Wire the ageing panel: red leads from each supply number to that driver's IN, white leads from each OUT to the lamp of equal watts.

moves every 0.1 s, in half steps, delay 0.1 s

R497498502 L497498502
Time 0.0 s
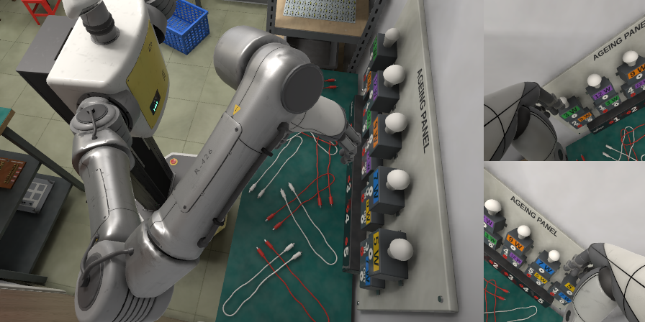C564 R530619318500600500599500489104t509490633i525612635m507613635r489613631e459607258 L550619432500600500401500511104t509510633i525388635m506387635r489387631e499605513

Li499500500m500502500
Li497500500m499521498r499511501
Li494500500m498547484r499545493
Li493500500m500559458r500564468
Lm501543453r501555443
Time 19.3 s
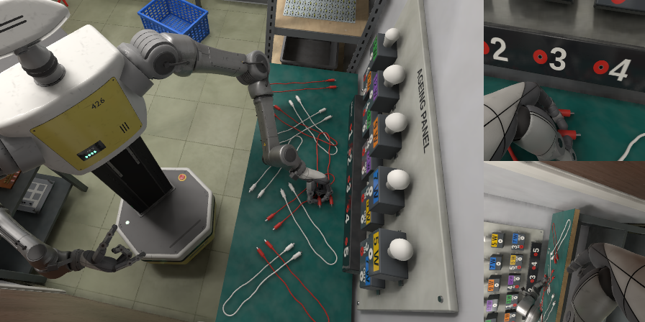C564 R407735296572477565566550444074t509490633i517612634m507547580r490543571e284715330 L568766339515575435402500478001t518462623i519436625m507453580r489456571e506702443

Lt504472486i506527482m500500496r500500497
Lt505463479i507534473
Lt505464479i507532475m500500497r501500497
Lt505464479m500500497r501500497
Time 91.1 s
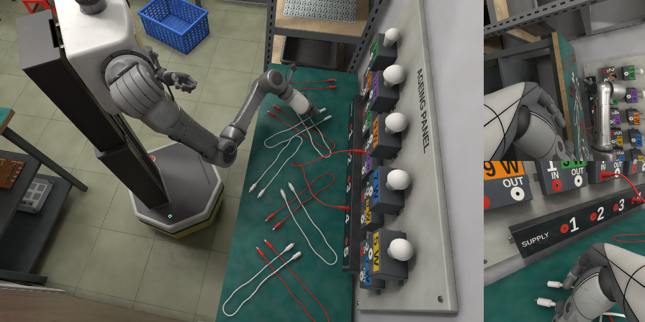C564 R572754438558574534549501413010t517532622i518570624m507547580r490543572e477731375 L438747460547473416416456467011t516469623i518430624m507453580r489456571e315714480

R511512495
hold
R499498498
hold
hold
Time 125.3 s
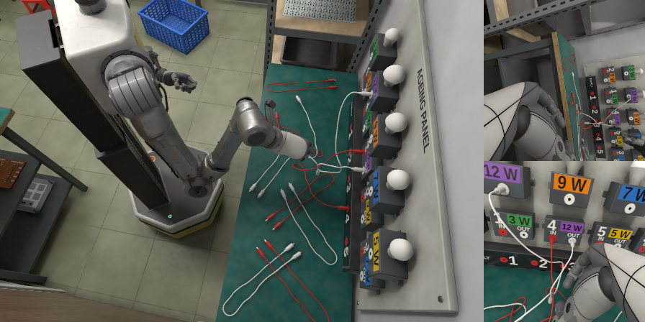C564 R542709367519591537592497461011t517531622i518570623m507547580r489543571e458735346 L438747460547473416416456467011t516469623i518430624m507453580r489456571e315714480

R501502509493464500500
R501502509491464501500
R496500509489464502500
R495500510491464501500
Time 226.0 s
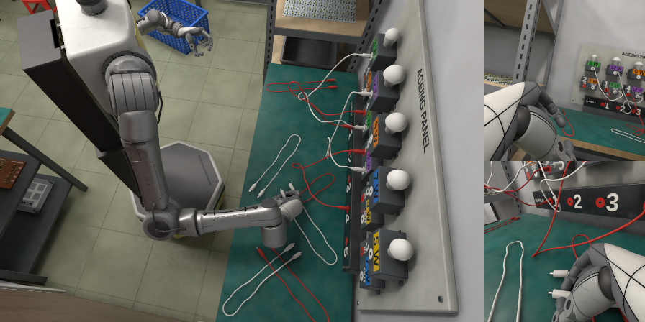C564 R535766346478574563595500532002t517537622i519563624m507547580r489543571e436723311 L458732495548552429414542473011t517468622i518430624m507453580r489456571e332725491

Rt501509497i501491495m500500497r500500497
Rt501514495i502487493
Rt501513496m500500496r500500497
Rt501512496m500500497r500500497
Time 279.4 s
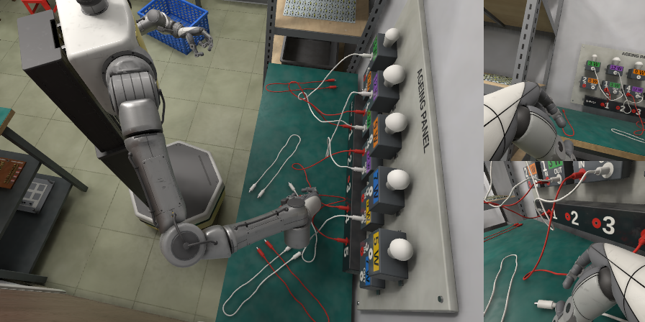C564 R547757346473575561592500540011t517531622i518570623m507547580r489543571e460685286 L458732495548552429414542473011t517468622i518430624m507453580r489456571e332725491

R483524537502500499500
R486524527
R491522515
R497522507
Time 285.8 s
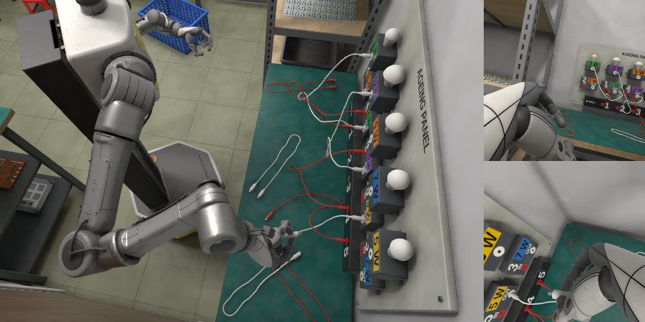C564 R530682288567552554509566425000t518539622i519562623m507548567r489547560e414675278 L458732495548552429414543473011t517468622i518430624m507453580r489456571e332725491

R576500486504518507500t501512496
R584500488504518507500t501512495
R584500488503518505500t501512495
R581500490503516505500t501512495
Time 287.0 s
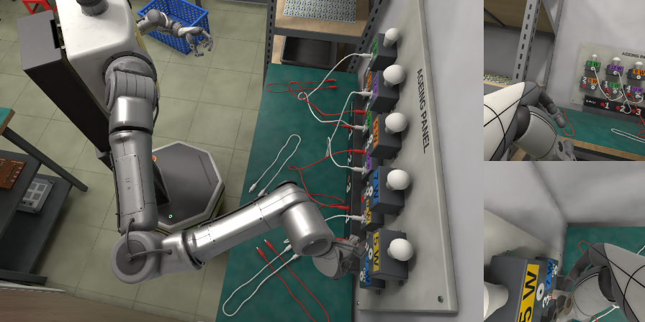C564 R564683281574555539483571431000t518539622i519562623m507548567r489547560e446661275 L458732495548552429414542473011t517468622i518430624m507453580r489456571e332725491

Rt501512496
R501498502t501512496
R503498501500502500500t501512496
R507498500500504500500t501512495
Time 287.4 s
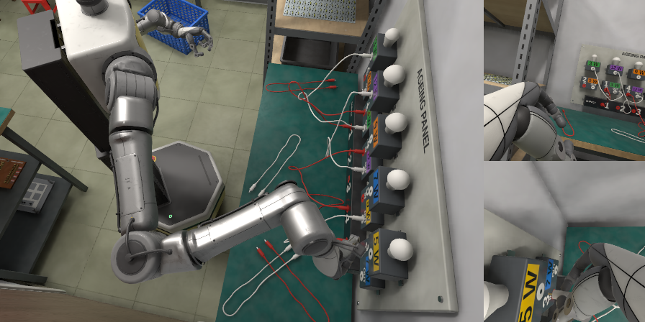C564 R564683281574555539483571431000t518539622i519562623m507548567r489547560e446661275 L458732495548552429414542473011t517468622i518430624m507453580r489456571e332725491

R509498499t501512495
R509498499500502500500t501512495
R507496500t501512496
R504496500t501512496
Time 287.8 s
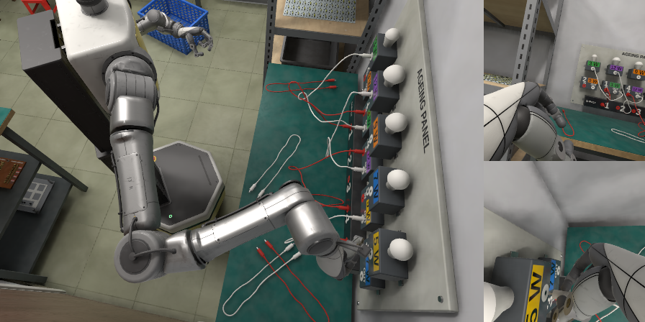C564 R567683280574555537482571432000t518539622i519562623m507548567r489547560e449660275 L458732495548552429414542473011t517468622i518430624m507453580r489456571e332725491

R504498500t501512496
Rt501512495
Rt501512496
Rt501512496
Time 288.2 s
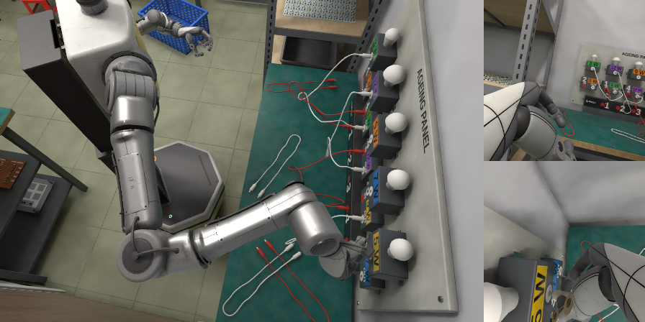C564 R568683280575555537482571432000t518539622i519562623m507548567r489547560e450660275 L458732495548552429414542473011t517468622i518430624m507453580r489456571e332725491

Rt501512496
Rt501513495i503487493
Rt502523489i505478486m500500502r500499501
Rt505534481i508468476
Rt505535480i507468475m500500501
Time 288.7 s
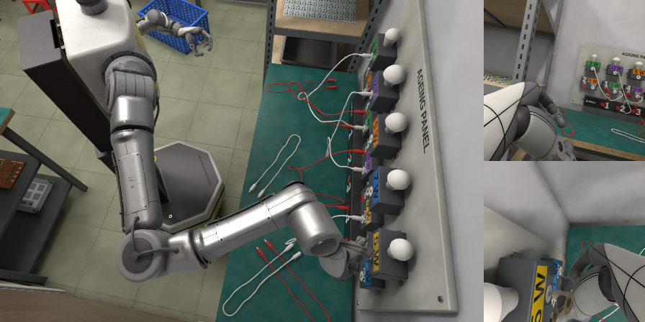C564 R568683280575555537482571432000t518540622i520561623m507548568r489546561e450660275 L458732495548552429414542473011t517468622i518430624m507453580r489456571e332725491

R501498502t505535479m500500499r500501499
R504498500t505535479i508468475
R509498499t505535479
R513498499t505535479
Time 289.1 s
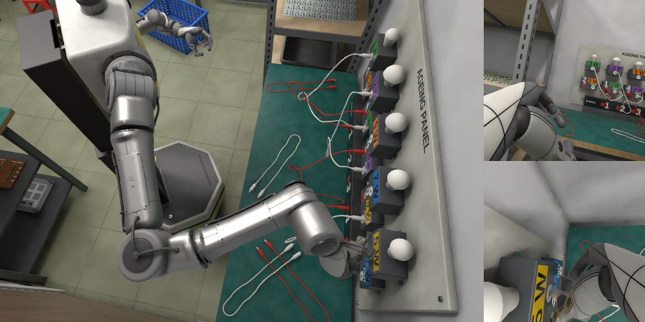C564 R568683280575555537482571432000t518540622i519561623m507548568r489547560e450660275 L458732495548552429414543473011t517468622i518430624m507453580r489456571e332725491

R517498497t505535479
R517498497t505535479
R517498497t505535479
Rt505535479
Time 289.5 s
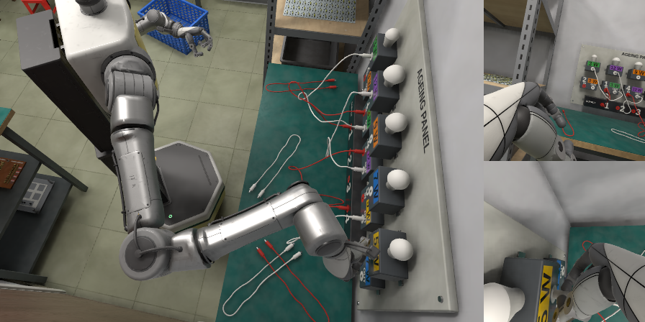C564 R570683280574556537481571432000t518540622i519561623m507548568r489547560e452659276 L458732495548552429414543473011t517468622i518430624m507453580r489456571e332725491

Rt505535479
Rt505535479
Rt505535479
Rt504532482i507470478
Rt501515493i503485492
R511498498t500499500i500499500
R509498499i500501500
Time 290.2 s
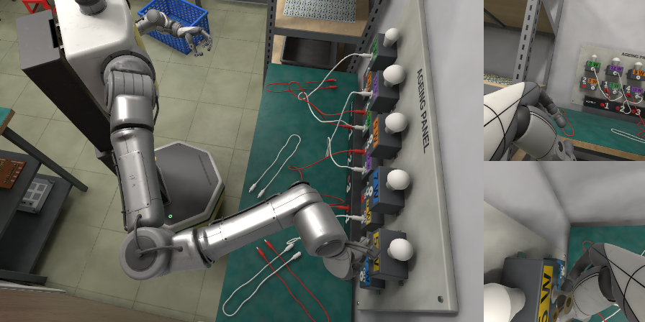C564 R570683280574555537481571432000t518540622i519561623m507548568r489547560e452659276 L457732495548552429414543473011t517468622i518430624m507453580r489456571e332725491

R502498503
R491496505t500499500i500502500
R484494505t500498500i500502500
R472490501t499494500i499506500m500500502r500499502
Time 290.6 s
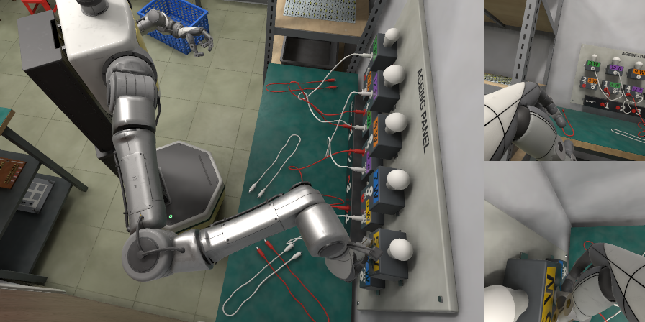C564 R571683279575555537482571432002t518538622i519563623m507548568r489547560e452659275 L458732494548552429414542473011t517468622i518430624m507453580r489456571e332725490

R460484496t499494500i499507500m500499506r500498505
R444476497497498499500i499505500r500499506
R428472502494496499500m499500507r500499506e442516494
R414472509494492499500m499500506r500499505e433516494
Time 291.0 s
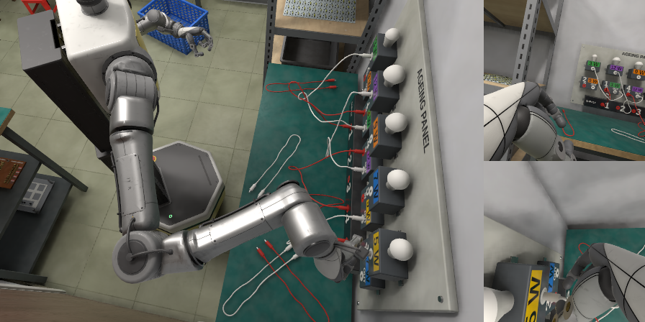C564 R563680279575555537482570431010t517533622i518570623m507547573r489545564e445662275 L458732495548552429414542473011t517468622i518430624m507453580r489456571e332725491

R408472515492490498500m499500506r501498505e425518497
R411486512487488498500
R423508508485484498500m500500502
R437532501481478495500r500500501
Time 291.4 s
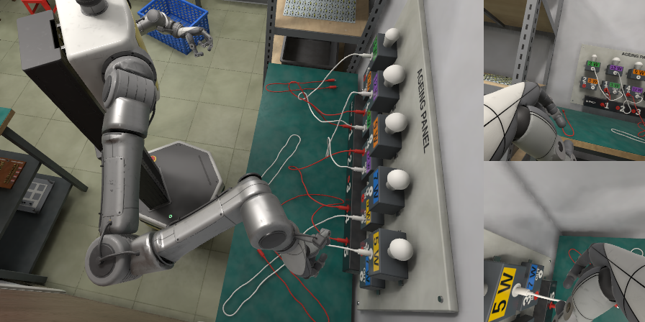C564 R542676281573557538489564424011t517532622i518571623m506547580r490543571e425668275 L458732495548552429414543473011t517468622i518430624m507453580r489456571e332725491

R449550497478476495500
R455560495475474494500
R456562494475474494500
R456560494475476494500e428534528
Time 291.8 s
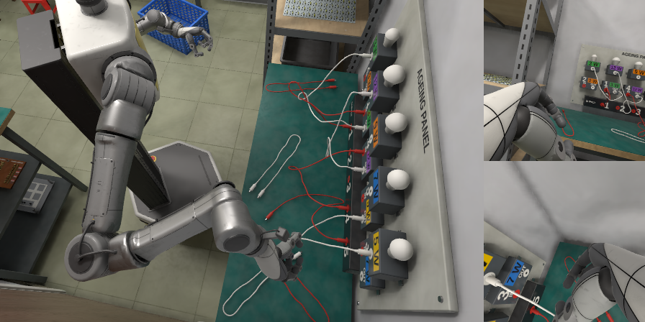C564 R532686280568561540504552415011t517532622i518571623m507547580r489543571e413675278 L458732495548552429414542473011t517468622i518430624m507453580r489456571e332725491

R455560495475476494500e426530532
R455562495475474494500e432536538
R455562492474474492500e440560551
R461566494477476493500e449564555
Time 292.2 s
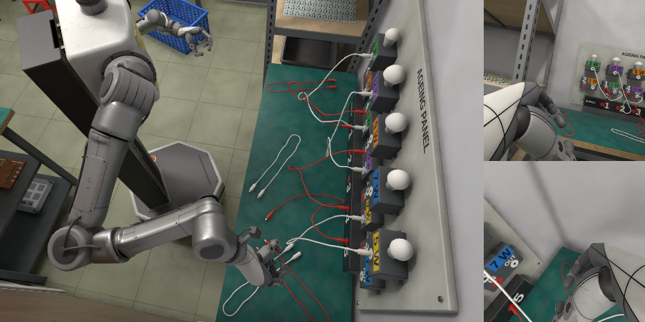C564 R522699279563566541523534409011t517532622i518571623m507547580r489543571e398682285 L458732495548552429414543473011t517468622i518430624m507453580r489456571e332725491

R469572496478478495500e457546548
R485580495480480494500
R499590494482482494500
R509596495483484496500
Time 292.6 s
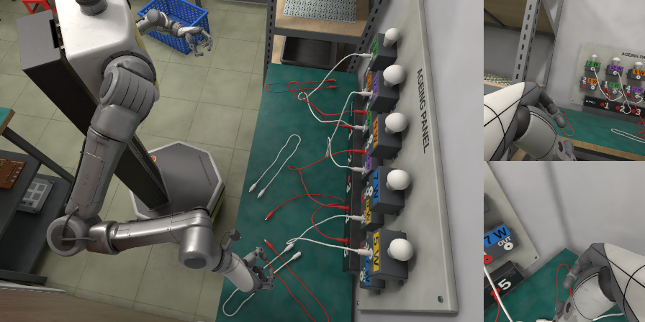C564 R515718277559570540542516410011t517532622i518571623m507547580r489543571e389696297 L458732495548552429414543473011t517468622i518430624m507453580r489456571e332725491

R513598494486486497500
R515596493486488497500
R513592494486488497500
R510572496489490497500
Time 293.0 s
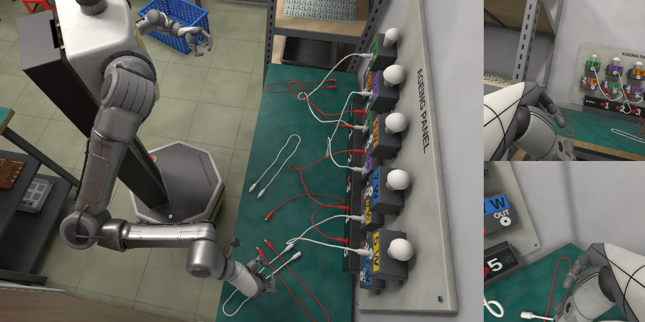C564 R518740275556573538552505415011t517532622i518571623m507547580r489543571e391704303 L458732495548552429414543473011t517468622i518430624m507453580r489456571e332725491

R506546499492494498500
R503522501
hold
R500498500500500500500
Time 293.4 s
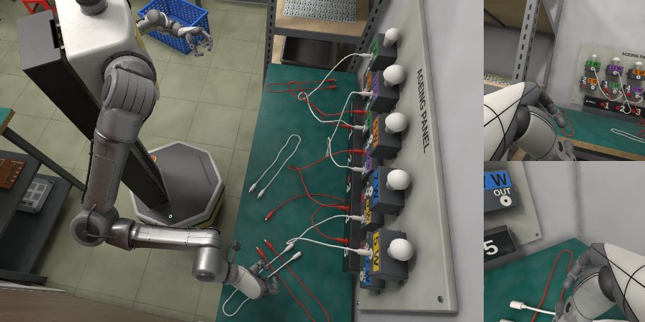C564 R519749274556574537556500417011t517532622i518571623m507547580r489543571e393707304 L458732495548552429414543473011t517468622i518430624m507453580r489456571e332725491

hold
R501498502
R511504510
R527510521
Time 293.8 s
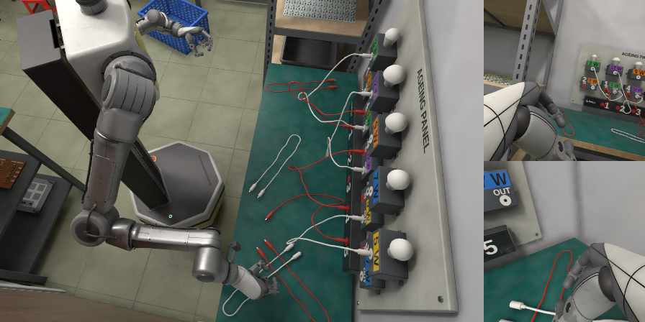C564 R519749274556574537556500417011t517532622i518571623m507547580r489543571e393707304 L458732495548552429414543473011t517468622i518430624m507453580r489456571e332725491

R542516530
R550520535e544536515
R550520535
R542516530
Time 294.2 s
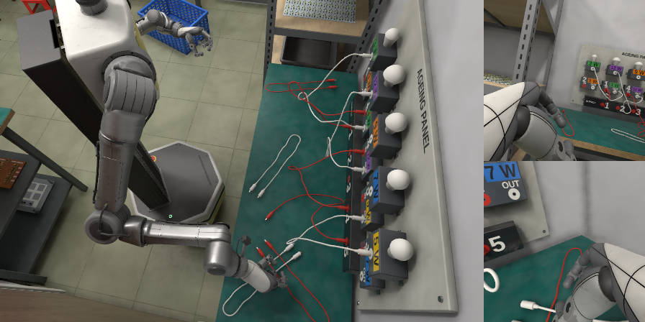C564 R528753280556574537556500417011t517532622i518571623m507547580r489543571e400713307 L458732495548552429414542473011t517468622i518430624m507453580r489456571e332725491

R527510521
hold
hold
hold
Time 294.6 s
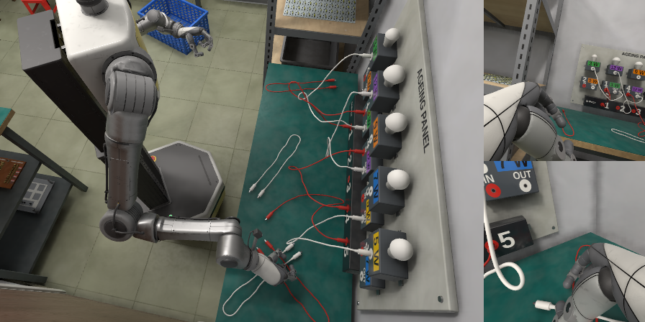C564 R534756284555574537556500417011t517532622i518571623m507547580r489543571e406718310 L458732495548552429414542473011t517468622i518430624m507453580r489456571e332725491

hold
R500498500
R502498499
hold
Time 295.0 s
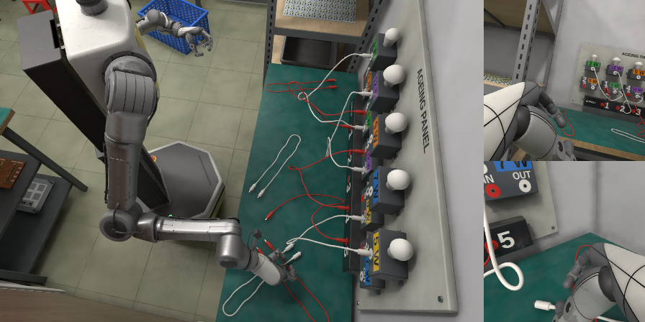C564 R534755284556574537556500417011t517532622i518571623m507547580r489543571e406718310 L458732495548552429414542473011t517468622i518430624m507453580r489456571e332725491

hold
R507504507500502500500
R518510515500504500500
R531516523500508500500
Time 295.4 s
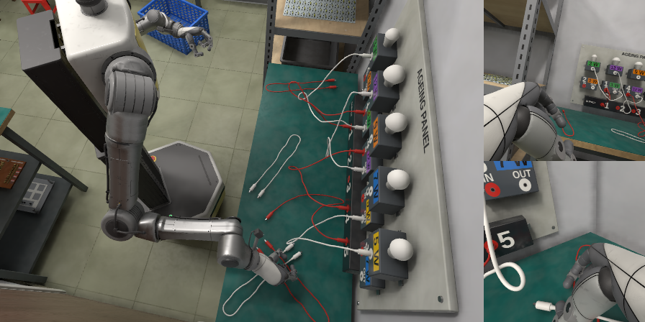C564 R535756285556574537555500416011t517532622i518571623m507547580r489543571e407719310 L458732495548552429414543473011t517468622i518430624m507453580r489456571e332725491

R536524527500510500500
R529526524
R517526516500504500500
R508522505
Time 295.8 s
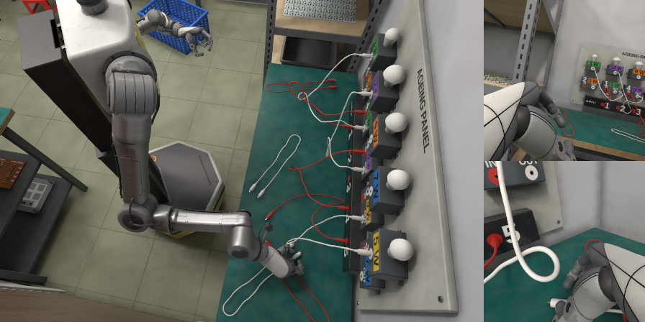C564 R542761289558574534551500414011t517532622i518571623m507547580r489543571e415726318 L458732495548552429414542473011t517468622i518430624m507453580r489456571e332725491

R505516497
R505508490
R506506487
R507508484
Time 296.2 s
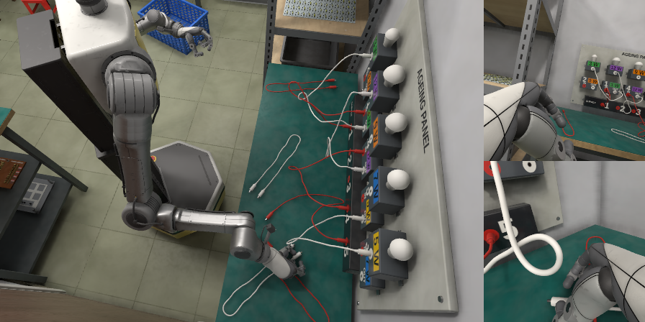C564 R544764288558574534550501413011t517532622i518571623m507547580r489543571e418727319 L458732495548552429414543473011t517468622i518430624m507453580r489456571e332725491

R507510484
R503512486497500499500
R501512490t500502500i500499500
R500512496t501504500i501496500
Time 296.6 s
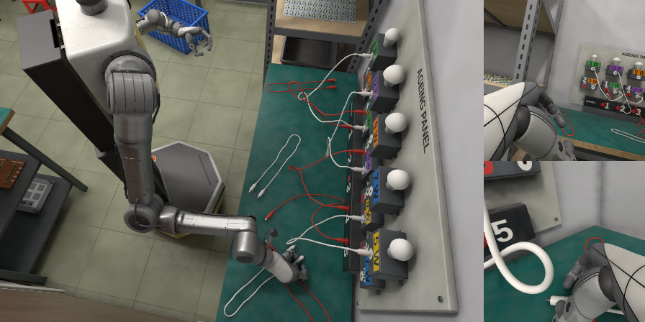C564 R545765285558574534550501413009t517534622i518571623m507547580r489543571e420727318 L458732495548552429414543473011t517468622i518430624m507453580r489456571e332725491

Rt500499500
Ri501496500
Ri500496500
Ri500496500
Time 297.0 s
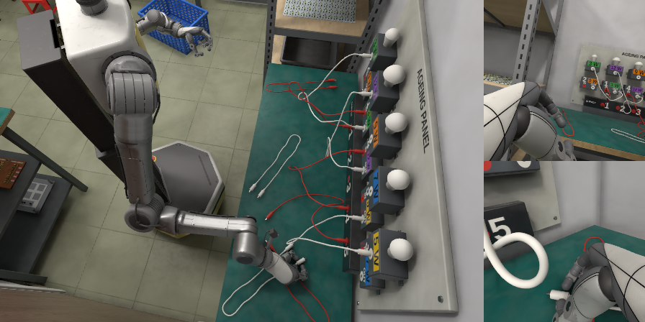C564 R545766285558575533550500413007t517534622i519567623m507547580r489543571e420727319 L458732495548552429414542473011t517468622i518430624m507453580r489456571e332725491

Ri500496501
Ri500495500
Ri501495500
Ri501494500
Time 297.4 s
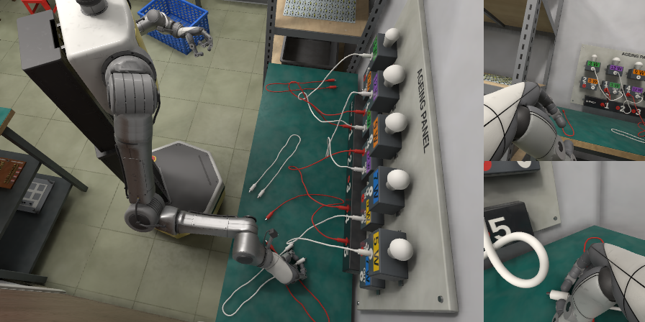C564 R545766285558575533550499413004t517534621i519561624m507547580r489543571e420727319 L458732495548552429414543473011t517468622i518430624m507453580r489456571e332725491

Ri500497500
Rt501513496i502487492m500500499r500500499
Rt503527490i505475482m500500496r500500497
Rt505536482i508469473
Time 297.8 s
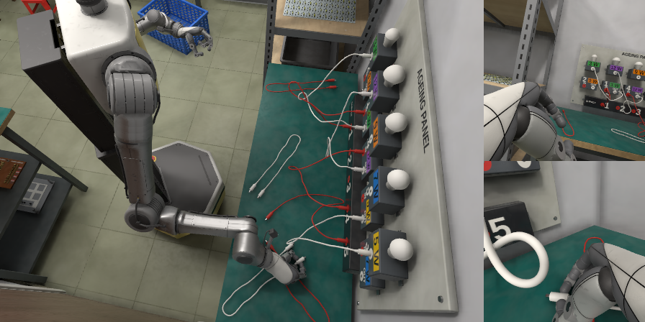C564 R546766285558575533550499413001t517535621i519558623m507547579r489544570e420727319 L458732495548552429414542473011t517468622i518430624m507453580r489456571e332725491

Rt504535482m500500497r500500497
Rt504535482m500500497r500500497
Rt504534483m500500497r500500497
Rt504534483m500500497r500500497
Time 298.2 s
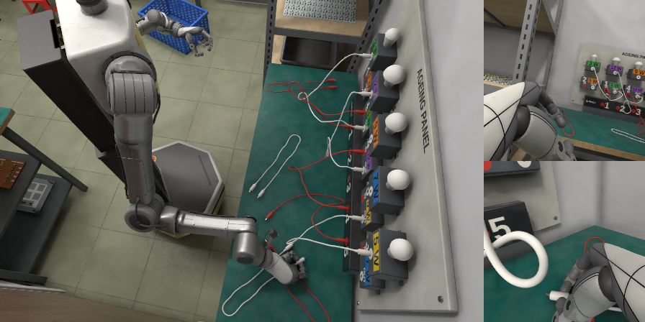C564 R546766285558574533550499413000t517537621i520558623m507547575r489544567e420727319 L458732495548552429414542473011t517468622i518430624m507453580r489456571e332725491

Rt504534482m500500497r500500497
Rt504534482m500500497r500501497
Rt504534482m500500497r500501497
R500498500t504532484i507470477m500500497r500501497
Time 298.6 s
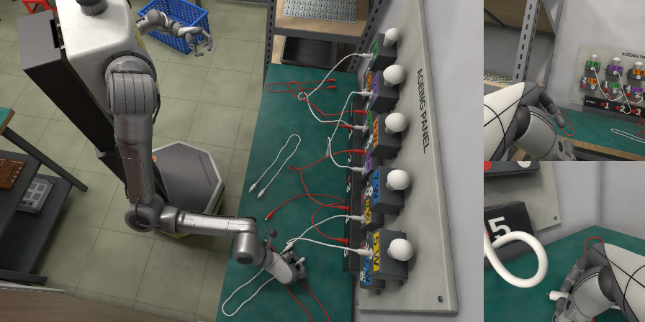C564 R546766285558574533550499413000t517537621i520558623m507547571r489545563e420727319 L458732495548552429414542473011t517468622i518430624m507453580r489456571e332725491

R500494500t503527488i506474482m500501497r500501497
R498486501t502522491i505478486
R490468499503502501500t501517494i503483490m500501497r500501498
R478450495506504501500t501512496i503488493m500501497r500501497
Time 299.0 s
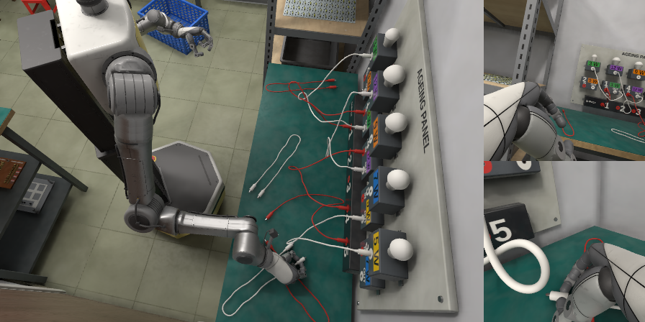C564 R545763285558574533549501413001t517536622i519558623m507548568r489546560e419726318 L458732495548552429414542473011t517468622i518430624m507453580r489456571e332725491

R458438489508508502500t500506498i501493496
R442430482514512503500t500507498i499492496m500501500r500502499e448470473
R440426483518516503500t501507498i497493497r500501501e449466470
R447424486521518503500t501509497i500492496m500500502e459468471
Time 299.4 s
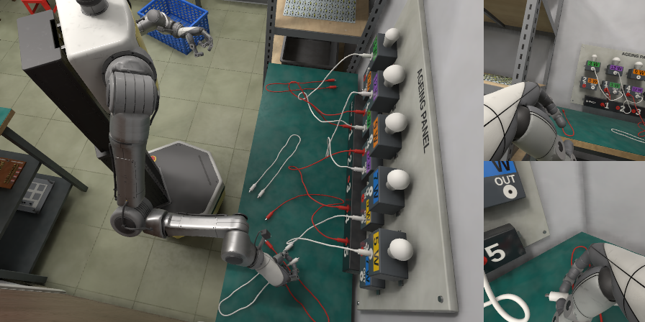C564 R536751282559573535543508410003t517535622i520558624m507549566r489547558e412723314 L458732495548552429414542473011t517468622i518430624m507453580r489456571e332725491

R461426491522520505500t501510497i502490495r500500501e478474476
R475430494526520508500t501511496i502489494e497480476
R485430498528522506500t501512496i502488494r500499501e510482475
R487430498528524506500t501513496i502487493
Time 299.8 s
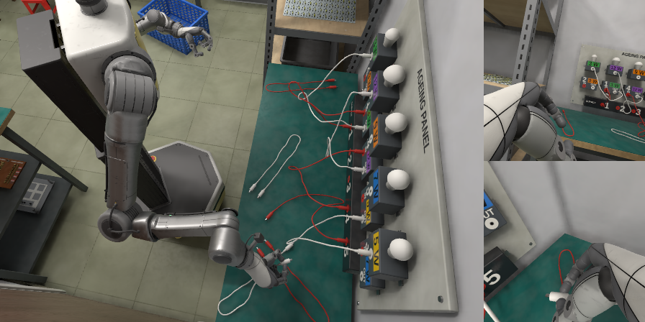C564 R528735280563568538528526407002t517535622i520558624m507549567r489547559e406717309 L458732495548552429414543473011t517468622i518430624m507453580r489456571e332725491

R487430498528524506500t501513496
R490434499528524506500t501513496
R502440496528522506500t501513495
R522454494525520506500t501513495
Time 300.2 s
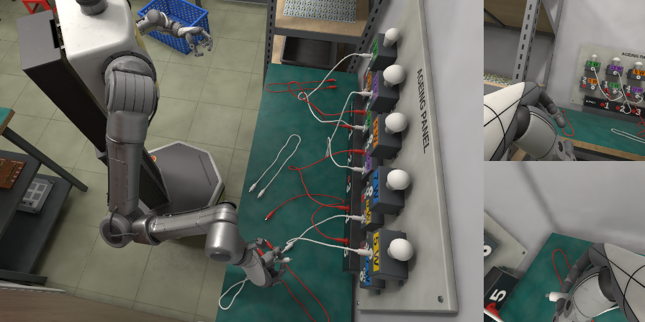C564 R526720280567563539509545411002t517536622i519558624m507549567r489546560e410714304 L458732495548552429414543473011t517468622i518430624m507453580r489456571e332725491

R549474491520516506500t501513496
R572490486517514504500t500510497i502490495
R582498485514512503500t500509497i502491495e587488481
R585500485512512504500t500511496i502490494e589484485
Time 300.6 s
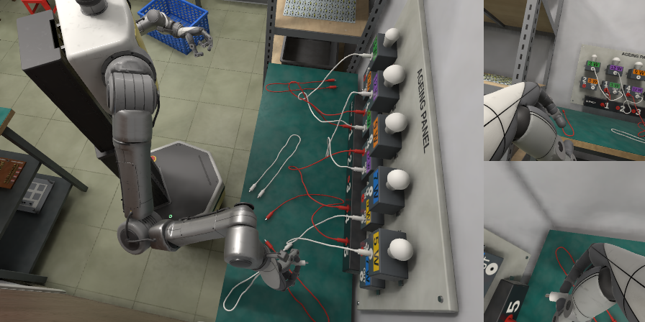C564 R541716276570559541496560420002t517535622i520558624m507549567r489546560e429711298 L458732495548552429414542473011t517468622i518430624m507453580r489456571e332725491

R585500485512514504500t500512496i502488493e592484493
R586500487514514503500t501512496e591484498
R581500487513512502500t500512496
R574502487510512501500t500512496
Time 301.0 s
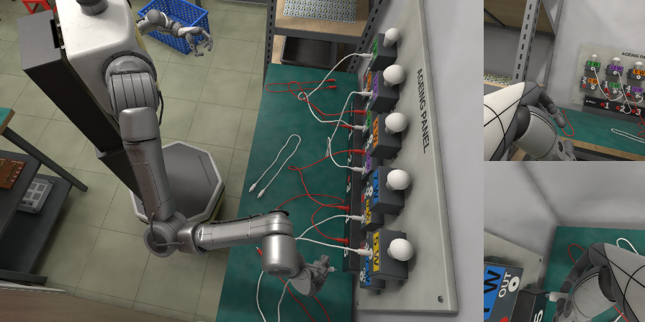C564 R559717273572557540487568427002t517536622i519558624m507549567r489546560e449708297 L458732495548552429414542473011t517468622i518430624m507453580r489456571e332725491

R555500490508510502500t500512496
R533498496t500512496
R513498499502502499500t500512496
Rt500510497i502490495
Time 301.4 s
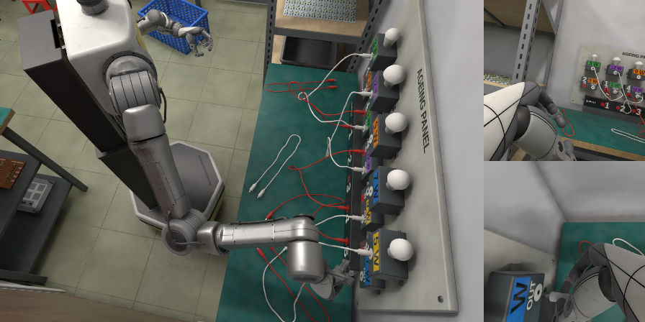C564 R568717271573556540484570431002t517536622i519558624m507549567r489546560e458705298 L458732495548552429414542473011t517468622i518430624m507453580r489456571e332725491

Rt499506498i501493496
Rt499505498i501495497
R498498501498502501500t499505498
R501498502500504500500t499506498
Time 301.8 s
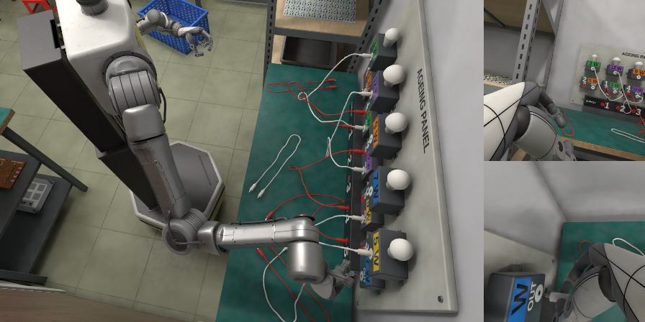C564 R568717271573555539484571431003t517535622i519558624m507549567r489546560e458705298 L458732495548552429414542473011t517468622i518430624m507453580r489456571e332725491

R503496501499506498500t499506499
R503496501499508498500t499506499
R504496500499510498500t499506499
R507498500t499506498
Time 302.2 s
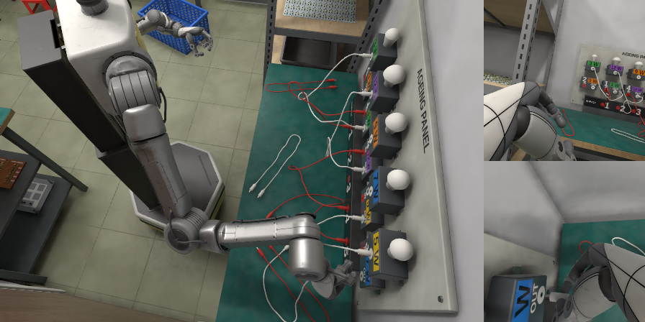C564 R570717271576555535480570432003t517535622i519558623m507549567r489546560e460706299 L458732495548552429414542473011t517468622i518430624m507453580r489456571e332725491

R507498500t499506498
R506498499t499506498
R504498500t499506498
R503496501t499506498
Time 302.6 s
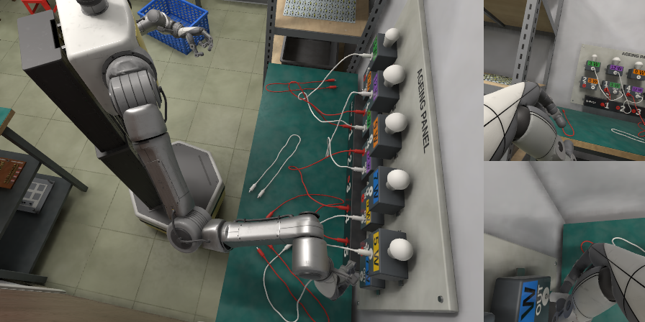C564 R572717270576555534479570432003t517535622i519558623m507549567r489546560e461706299 L458732495548552429414542473011t517468622i518430624m507453580r489456571e332725491

Rt499506498i501494497
Rt499507498i502492496
Rt499509498i502491496
Rt499513496i502487493m500499501r500500501
